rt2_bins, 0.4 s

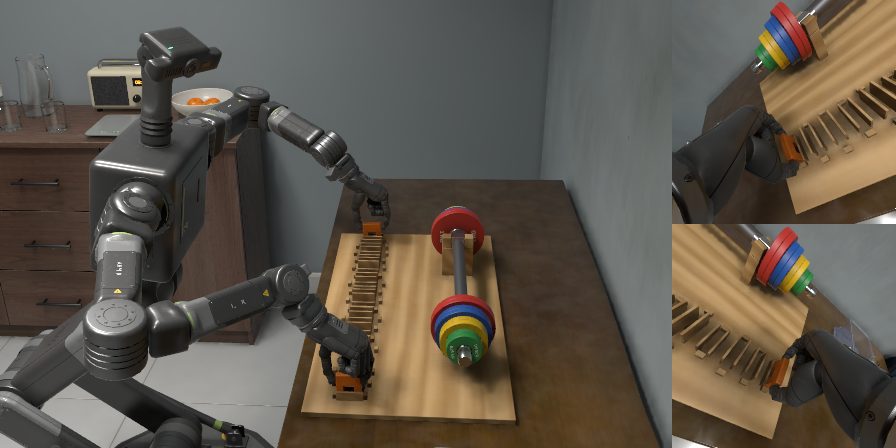R 462 -310 58, 1 0 -100, 100 1 1, 27, tips 15 17 124, 15 74 126, 7 43 74, -10 41 66, -22 40 59. L 455 340 58, 0 0 -100, -100 -1 0, 27, tips 15 -17 124, 15 -75 126, 6 -44 74, -10 -40 66, -21 -39 59. Base. Camera 615 -1563 951, -12 90 -42, 99 11 -3

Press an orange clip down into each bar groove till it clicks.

0 128 128 128 128 128 128 238 133 162 108 134 98 106 128 128 125 128 128 125 129 128 126 128 128 128 128 128 128 238 133 93 108 135 159 105 128 128 125 128 128 124 129 128 126 128 128 128
